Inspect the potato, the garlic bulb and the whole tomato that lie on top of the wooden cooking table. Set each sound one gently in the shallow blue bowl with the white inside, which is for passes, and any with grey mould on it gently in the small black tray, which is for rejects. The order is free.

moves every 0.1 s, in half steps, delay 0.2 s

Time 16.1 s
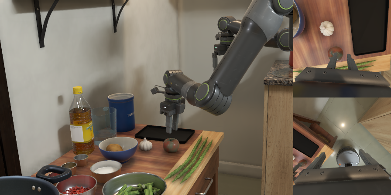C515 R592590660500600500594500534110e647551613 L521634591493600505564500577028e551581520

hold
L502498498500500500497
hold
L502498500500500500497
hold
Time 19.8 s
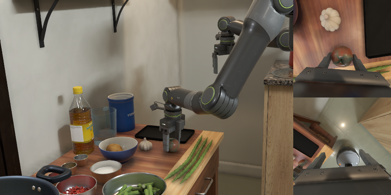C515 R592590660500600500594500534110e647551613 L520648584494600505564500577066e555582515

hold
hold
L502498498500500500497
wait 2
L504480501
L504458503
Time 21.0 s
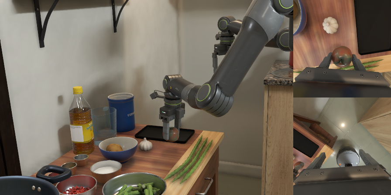C515 R592590660500600500594500534110e647551613 L521635588493600506564500577063e550580516

hold
L502496498
hold
L504498503
L505498519
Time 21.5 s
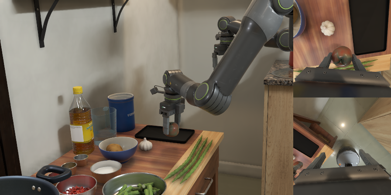C515 R592590660501600500594500534110e647551613 L521634591494600506564500577063e550580518

L507500537
L510502558
L512504576
L512508586
L514516587500498502500
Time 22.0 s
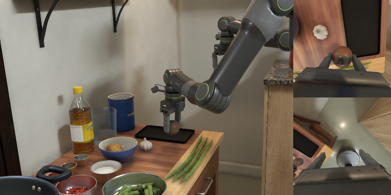C515 R592590660501600500594500534110e647551613 L523635603494600506564500577063e553582532

L514524577
L511530566
L508532542
L505528519
L503522505
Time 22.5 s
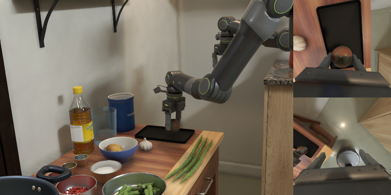C515 R592590660500600500594500534110e647551613 L525644623493600505563500578063e559581553

L504516501502500500517
L502508500
hold
hold
hold
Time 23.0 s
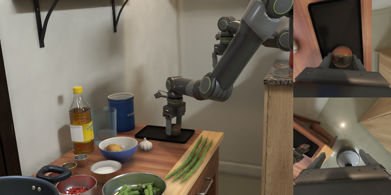C515 R592590660500600500594500534110e647551613 L525647624493600506563500578063e560581555

hold
hold
hold
L505478497
L505456495
L502442488500498500500
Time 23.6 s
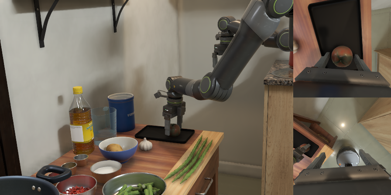C515 R592590660501600500594500534110e647551613 L525647624493600506563500578080e560581554

L495438479498494500490
L475446464498486498500
L456460450499476496500
L444478440497468494500
L438492435497466494500
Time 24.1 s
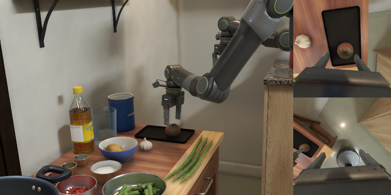C515 R593590660500600500594500534110e647551613 L521632618494600505557500582071e552579546

L438498435499468496500
L440500435499468496500
L440500439497468495500
L443500442497472495500
L456498454498482498500
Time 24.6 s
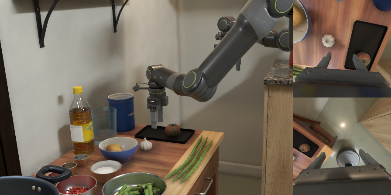C515 R592590660500600500594500534110e647551613 L502631599499600500525500597070e540572535

L470498468500492500500
L486498484
hold
L502496498500500500500
hold
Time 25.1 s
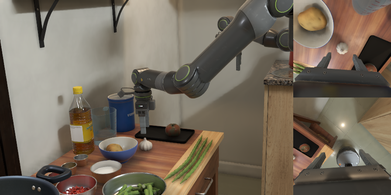C515 R592590660500600500594500534110e647551613 L494631592500600500517500599070e536568531

hold
L502520498500500500497
L502544500
L504562503500500502500
L502568500
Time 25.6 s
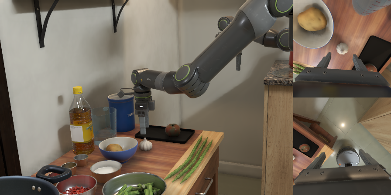C515 R592590660500600500594500534110e647551613 L494635592501600500517500599070e537570533

L502558498502500502497
L502536498
L504516499500500500497
hold
hold
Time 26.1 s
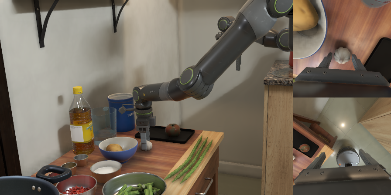C515 R592590660500600500594500534110e647551613 L494650592500600500517500599061e541572539

L502496498500498502497
hold
L502498498500500500497
hold
L504496499500500500497
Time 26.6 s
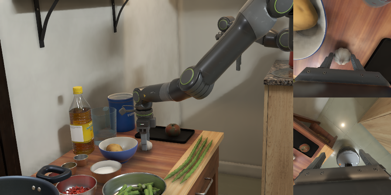C515 R592590660500600500594500534110e647551613 L494650592500600500516500599055e541572539

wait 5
L502496498
hold
hold
L504474499
L503450496502498502500
L495432489502492512500
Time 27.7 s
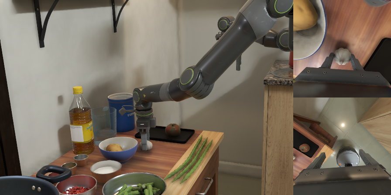C515 R592590660501600500594500534110e647551613 L494648592500600500516500599054e541572538

L488422482501486520500
L477428464501484524500
L465446449501484524500
L466468451502488516500
L475484464501492510500
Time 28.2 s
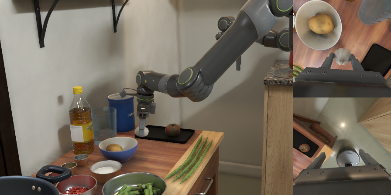C515 R592590660500600500594500534110e647551613 L489630585482598500504501600054e537569522

L489492480
hold
hold
hold
L490502483501496506500
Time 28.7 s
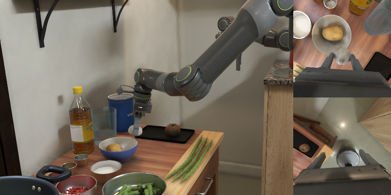C515 R592590660500600500594500534110e647551613 L485628580478597499500501600054e535567517

L478508467500490514500
L471520458500488516500
L471532460502490516500
L482536469501494510500
L494532485
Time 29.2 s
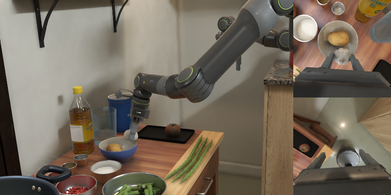C515 R592590660500600500594500534110e647551613 L479633572467594498493500600054e537568513

L499524494
L502518498500500500508
hold
L502500498
hold
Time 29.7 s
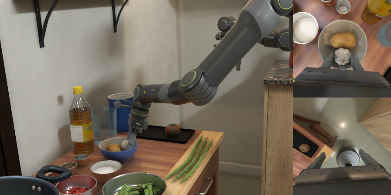C515 R592590660501600500594500534110e647551613 L478640570466594497492500600055e539570514

hold
hold
L508474499
L514450500
L522426499
L531412496500500500540
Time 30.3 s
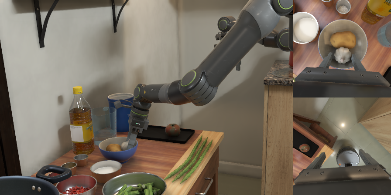C515 R592591660501600500594500534110e647551613 L478637570466594497492500600062e538568511

L540408491500500500540
L546418486500500500540
L544440486500500500540
L534462487500500500540
L519480493500500498530
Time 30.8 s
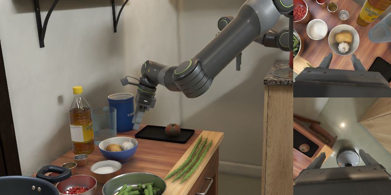C515 R592590660501600500594500534110e647551613 L488615568465594497492500600073e532558500

L508492497
hold
hold
hold
hold
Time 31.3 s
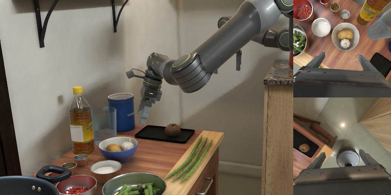C515 R592590660501600500594500534110e647551613 L491612567466594497492500600110e531555498

hold
hold
hold
hold
hold
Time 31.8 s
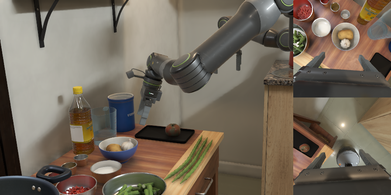C515 R592590660500600500594500534110e647551613 L491612567466594497492500600110e531555498

hold
hold
hold
hold
hold
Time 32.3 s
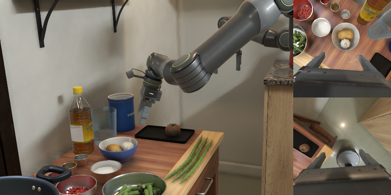C515 R592590660501600500594500534110e647551613 L491612567466594497492500600110e531555498

done
